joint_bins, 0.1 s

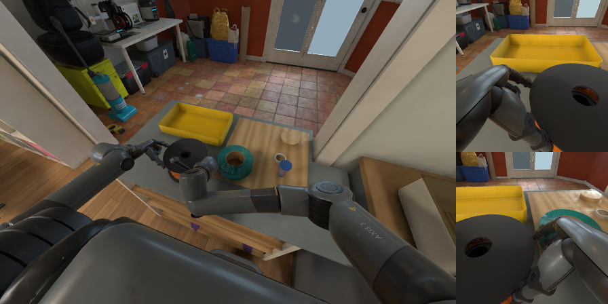R joints 60 2 -94 92 9 -87 151, 426 252 885, 22 51 -83, 90 -43 -2, 59, tips 17 -5 123, 28 98 126, 6 44 75, -13 40 67. L joints -39 54 15 123 59 -37 42, 424 433 888, 23 -50 -84, -90 -44 2, 64, tips 16 9 123, 28 -100 125, 6 -44 75, -13 -40 66. Torso joints 689. Base. Camera 122 25 1438, 59 20 -78, 32 -95 0

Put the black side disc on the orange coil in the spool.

128 128 128 128 128 128 128 119 128 128 128 128 128 128 128 128 128 128 128 128 128 128 128 128 128 128 128 162 128 128 128 128 128 128 128 128 128 128 128 128 128 128 128 128
